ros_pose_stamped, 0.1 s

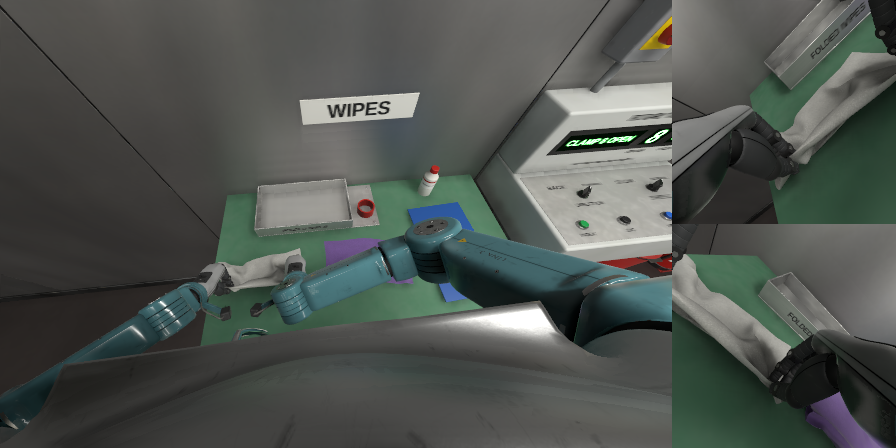R 313 75 31, 1 0 -100, 100 -1 1, 0, tips 16 39 123, 24 53 125, 6 52 125. L 315 275 30, 1 0 -100, -100 1 -1, 0, tips 14 -37 126, 24 -48 125, 7 -49 126. Base. Head -7 58. Camera 94 -8 667, 52 -6 -85, -12 -99 0
right_pose: {position: {x: 0.3127, y: 0.0746, z: 0.0308}, orientation: {x: 0.711, y: 0.704, z: 0.003, w: 0.003}}
right_gripper: {position: 0.0000}
right_thumb: {thumb_x: 0.0164, thumb_y: 0.0393, thumb_z: 0.1232}
right_index: {index_x: 0.0239, index_y: 0.0527, index_z: 0.1249}
right_middle: {middle_x: 0.0063, middle_y: 0.0522, middle_z: 0.1246}
left_pose: {position: {x: 0.3149, y: 0.2746, z: 0.0301}, orientation: {x: -0.705, y: 0.710, z: -0.003, w: 0.004}}
left_gripper: {position: 0.0000}
left_thumb: {thumb_x: 0.0145, thumb_y: -0.0367, thumb_z: 0.1256}
left_index: {index_x: 0.0236, index_y: -0.0481, index_z: 0.1249}
left_middle: {middle_x: 0.0069, middle_y: -0.0491, middle_z: 0.1262}
base: {forward: 0.0000, left: 0.0000, turn_left: 0.000}
head: {pan: -0.122, tilt: 1.018}

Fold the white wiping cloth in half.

right_pose: {position: {x: 0.3076, y: 0.0746, z: 0.0228}, orientation: {x: 0.711, y: 0.703, z: 0.004, w: 0.003}}
right_thumb: {thumb_x: 0.0160, thumb_y: 0.0470, thumb_z: 0.1209}
right_index: {index_x: 0.0228, index_y: 0.0485, index_z: 0.1233}
right_middle: {middle_x: 0.0059, middle_y: 0.0487, middle_z: 0.1226}
left_pose: {position: {x: 0.3092, y: 0.2751, z: 0.0229}, orientation: {x: -0.705, y: 0.710, z: -0.003, w: 0.004}}
left_thumb: {thumb_x: 0.0163, thumb_y: -0.0540, thumb_z: 0.1199}
left_index: {index_x: 0.0222, index_y: -0.0426, index_z: 0.1232}
left_middle: {middle_x: 0.0058, middle_y: -0.0429, middle_z: 0.1227}
head: {pan: -0.119, tilt: 1.018}
